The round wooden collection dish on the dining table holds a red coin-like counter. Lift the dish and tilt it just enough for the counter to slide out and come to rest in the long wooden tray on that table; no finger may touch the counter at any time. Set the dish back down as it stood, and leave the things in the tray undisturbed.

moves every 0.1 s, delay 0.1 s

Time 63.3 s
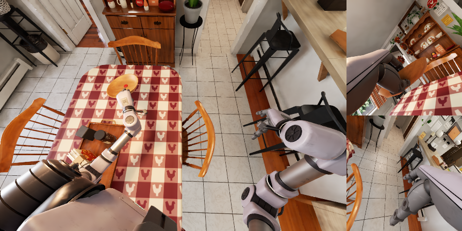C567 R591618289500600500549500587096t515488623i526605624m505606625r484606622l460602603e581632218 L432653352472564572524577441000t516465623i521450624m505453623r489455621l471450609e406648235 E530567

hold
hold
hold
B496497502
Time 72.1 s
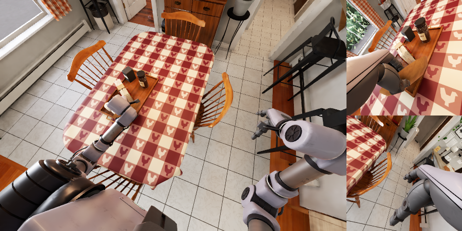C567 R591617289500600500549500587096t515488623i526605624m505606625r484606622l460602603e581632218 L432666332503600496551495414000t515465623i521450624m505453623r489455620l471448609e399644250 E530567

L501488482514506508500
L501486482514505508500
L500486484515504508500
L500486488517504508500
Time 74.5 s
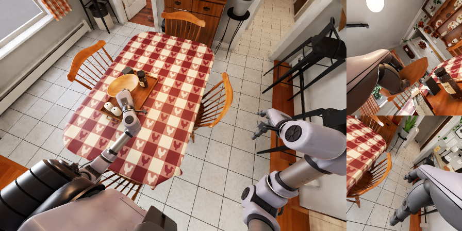C567 R591617289500600500549500587096t515488623i526605624m505606625r484606622l460602603e581632218 L432653352472564572524577440000t515466623i521451623m505454623r489455620l471448609e406648235 E530567

hold
hold
hold
B501500500
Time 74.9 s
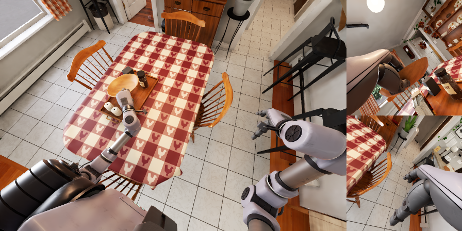C567 R591617289500600500549500587096t515488623i526605624m505606625r484606622l460602603e581632218 L432653352472564572524577441000t515466623i521451623m505454623r489455620l471448609e406648236 E530567

B505503498
B512507493
B521512488
B529516484
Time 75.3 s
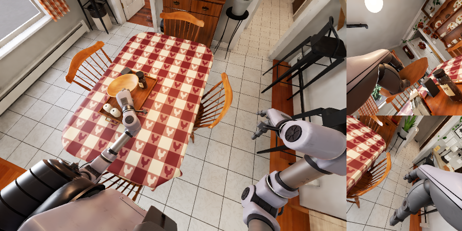C567 R591618289500600500549500587096t515488623i526605624m505606625r484606622l460602603e581632217 L431653352472564572523577441000t515466623i521451623m505454623r489456620l471448609e406648234 E530567

B537520480
B543524477
B549527474
B554530471
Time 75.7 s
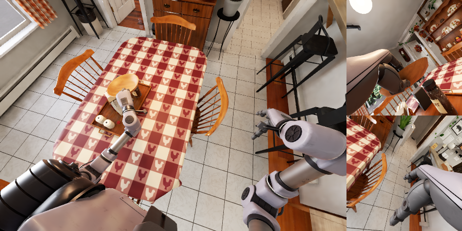C567 R591617289500600500549500587096t515488623i526605624m505606625r484606622l460602603e581632216 L432653352472564572524577441000t515466623i521451623m505454623r489456620l471448609e406648232 E530567

B556531469
B558531469
B559532468
B558531468
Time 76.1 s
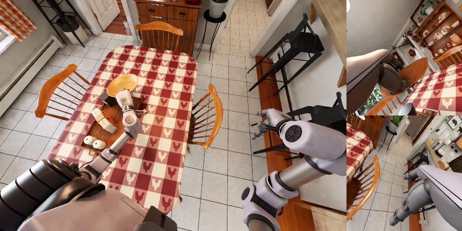C567 R591618289500600500549500587096t515488623i526605624m505606625r484606622l460602603e581632215 L432653352472564572524577441000t515466623i521451623m505454623r489456621l471448609e405648231 E530567

B558531469
B553529472
B550527473
B544524476
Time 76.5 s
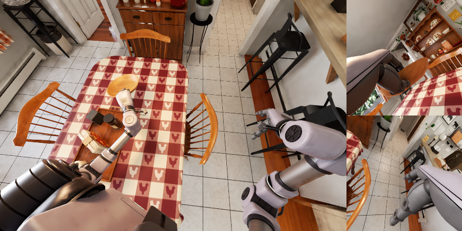C567 R591617289500600500549500587096t515488623i526605624m505606625r484606622l460602603e581632216 L432653352472564572524577441000t515466623i521451623m505454623r489456621l471448609e405648232 E530567

B536520480
B529517483
B521512488
B513507493
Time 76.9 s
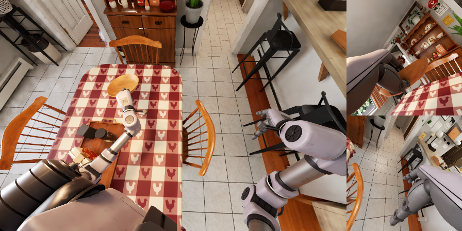C567 R591617290500600500549500587096t515488623i526605624m505606625r484606622l460602603e581632217 L432653353472564572524577441000t515466623i521451623m505454623r489456621l471448609e406648234 E530567

hold
hold
L500500500 B500500500
L500504504
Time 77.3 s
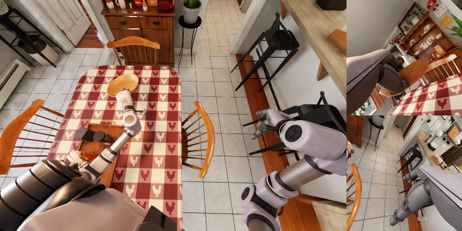C567 R591618289500600500549500587096t515488623i526605624m505606625r484606622l460602603e581632218 L432653352472564572523577441000t515466623i521451623m505454623r489456621l471448609e406648236 E530567

L501511509502501502500t504465482i498521488m500504498r500502499
L502522515503501502500
L502531520503501501500
L502535524503501501500
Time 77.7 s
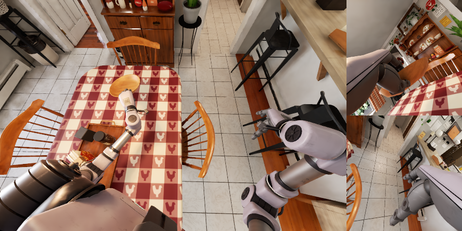C567 R591618289500600500549500587096t515488623i526605624m505606625r484606622l460602603e581632218 L432661357472562573522578442000t515466623i521451623m505454623r489456620l471449609e407649238 E530567

L502537523502502501500
L502536521502502501500
L501534520502501501500
L501533519502501501500
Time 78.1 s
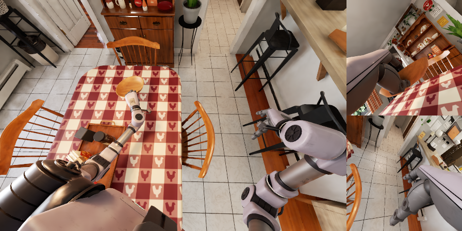C567 R591617289500600500549500587096t515488623i526605624m505606625r484606622l460602603e581632218 L433678367473561575521579443000t515466623i521451623m505454623r489456620l471448609e412650247 E530567

L501531516
L501530513501501501500
L501527511
L500526509
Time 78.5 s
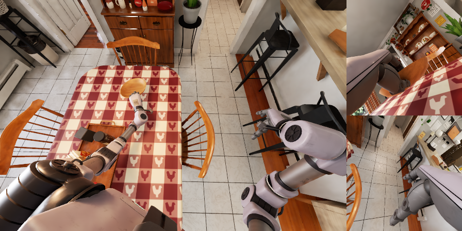C567 R591617289500600500549500587096t515488623i526605624m505606625r484606622l460602603e581632218 L433692374474560575520580443000t515466623i521451623m505454623r489456620l471448609e419650256 E530567

L500524508
L499525506499500500500
L499525505497500499500
L499522503495500499500
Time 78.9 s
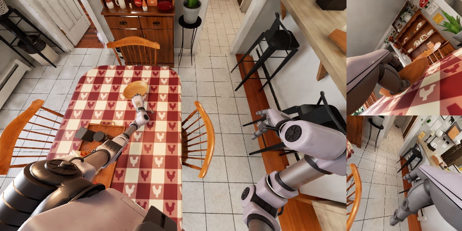C567 R591617289500600500549500587096t515488623i526605624m505606625r484606622l460602603e581632218 L433704377475562574520578441000t515466623i521451623m505454623r489456620l471448609e425649265 E530567

L499516502494500499500
L499513501493500498500
L499511500493500498500
L500507501495500498500
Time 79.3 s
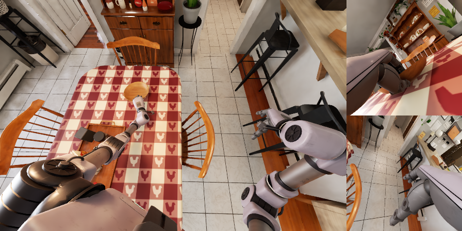C567 R591618289500600500549500587096t515488623i526605624m505606625r484606622l460602603e581632218 L433712377476569568522572434000t515466623i521452623m505453623r489455621l471450609e428648269 E530567

L499505502496500498500
L499504501496500498500i498519489m500506497l500499500
L499502501
hold
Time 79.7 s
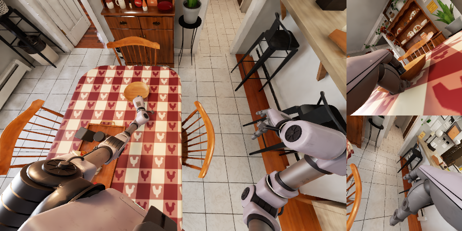C567 R591618289500600500549500587096t515488623i526605624m505606625r484606622l460602603e581632218 L433714378478573564524568431000t515467623i520453623m505453623r489455621l471450608e428648269 E530567

hold
L500501500
hold
hold
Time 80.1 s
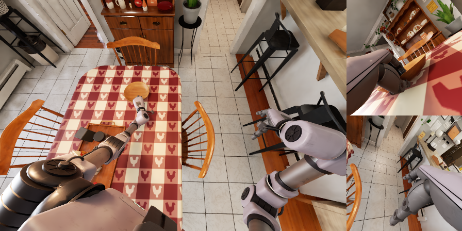C567 R591618289500600500549500587096t515488623i526605624m505606625r484606622l460602603e581632218 L433714378478573564524568431000t515467623i520453623m505452623r489455621l471449608e428648269 E530567

hold
hold
L500501500497500498500t502478492i499510495m500504498r500502499
L500500500496500498500t500498500i500501500m500501500r500501500
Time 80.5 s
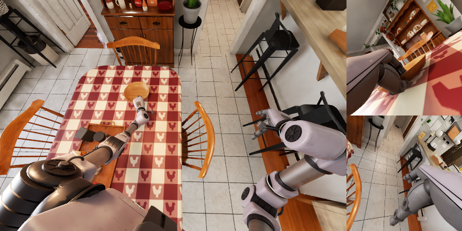C567 R591618289500600500549500587096t515488623i526605624m505606625r484606622l460602603e581632218 L433714378478573564524568431000t515467624i520453623m505452623r489455621l471449608e428648269 E530567

L501500499496501498500t500500499i500499500m500499500r500499500
L501499498t500500499l500499500
L500499498498500499500t500499499i500499499m500498500r500498500l500498500
L500499499497500499500t500499500m500498500r500498500l499498500
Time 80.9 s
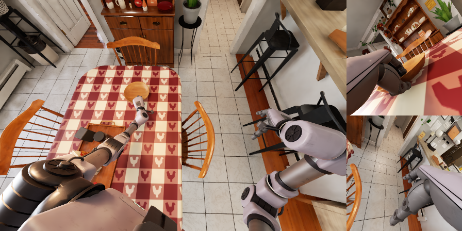C567 R591617289500600500549500587096t515488623i526605624m505606625r484606622l460602603e581632218 L433714377480577561525564427004t514470624i521451623m505452623r489454621l471449608e426648267 E530567

L501499499t500502500i500496500m500495500r500495500l499495500
L500498499498500500500t500506500i501486501m500487501r499489501l498490501
L501498497t501509500i501484502m500484502r499486501l497486501
L502497495t501510500i501484502m500485501r499484501
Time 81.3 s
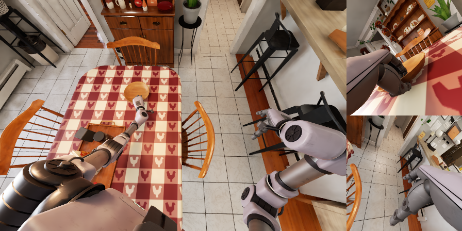C567 R591617289500600500549500587096t515488623i526605624m505606625r484606622l460602603e581632218 L433713376481579558525561425017t514474624i521442624m505442624r489446621l469441609e426649266 E530567

L503495491501500500500t500509500i501487501m500486501r499484500l497487500
L504492487t500509501i501488501m500487501r498483500l497488500
L506489484t500510500i501488500m500487500r499486500l498488500
L506486483t500511500i501488500m500488500r499487500l497488500
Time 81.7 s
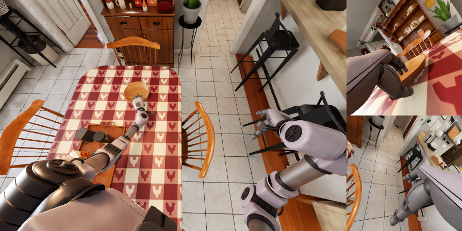C567 R591617289500600500549500587096t515488623i526605624m505606625r484606622l460602603e581632218 L435711372481579559525562426046t515486624i523424625m505424625r487425622l466424610e424650260 E530567

L506482484501500500500t500507500
L505479485t500502500
L505476487500500500500t500499500i500499500m500499500
L504474489499500500500t500498500
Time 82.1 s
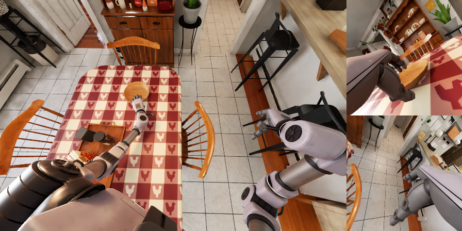C567 R591617289500600500549500587096t515488623i526605624m505606625r484606622l460602603e581632218 L437702365481578559525562426064t515493624i524415625m505414625r486415622l464414609e422652250 E530567

L503473491497500500500
L502472493497500499500
L501472496497499499500
L501475498497500499500
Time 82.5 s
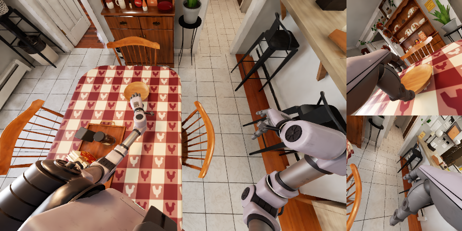C567 R591617289500600500549500587096t515488623i526605624m505606625r484606622l460602603e581632218 L439690361482581556526559423062t515492624i524415625m505414625r486415622l464414609e419652244 E530567

L501481498497500499500
L500488499498500500500
hold
L500498500
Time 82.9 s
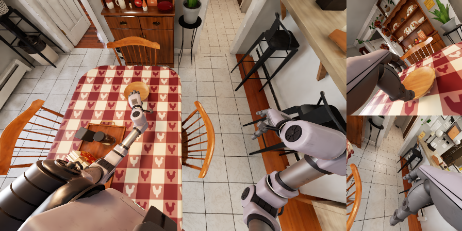C567 R591617289500600500549500587096t515488623i526605624m505606625r484606622l460602603e581632218 L439683360483583553527556421062t515492624i524415625m505414625r486415622l464414609e418652242 E530567

hold
L500500500
hold
hold
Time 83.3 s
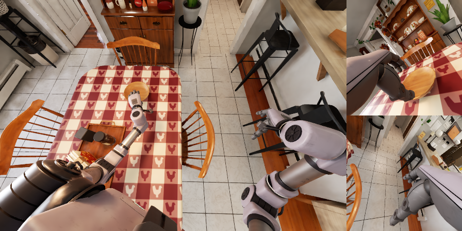C567 R591617289500600500549500587096t515488623i526605624m505606625r484606622l460602603e581632218 L439683360483583553527556421062t515492624i524415625m505414625r486415622l464414609e418652242 E530567

hold
hold
hold
hold
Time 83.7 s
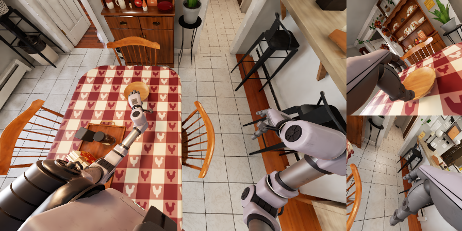C567 R591617289500600500549500587096t515488623i526605624m505606625r484606622l460602603e581632218 L439683360482583553527556421062t515492624i524415625m505414625r486415622l464414609e418652242 E530567

hold
hold
hold
hold
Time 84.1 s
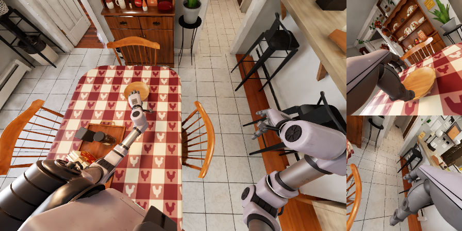C567 R591617289500600500549500587096t515488623i526605624m505606625r484606622l460602603e581632218 L439683360482583553527556421062t515492624i524415625m505414625r486415622l464414609e418652242 E530567

hold
hold
hold
hold
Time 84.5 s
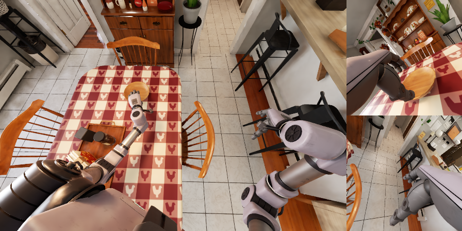C567 R591617289500600500549500587096t515488623i526605624m505606625r484606622l460602603e581632218 L439683360482583553527556421062t515492624i524415625m505414625r486415622l464414609e418652242 E530567

hold
hold
hold
hold
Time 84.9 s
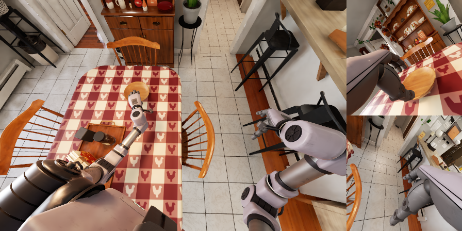C567 R591617289500600500549500587096t515488623i526605624m505606625r484606622l460602603e581632218 L439683360482583553527556421062t515492624i524415625m505414625r486415622l464414609e418652242 E530567

done
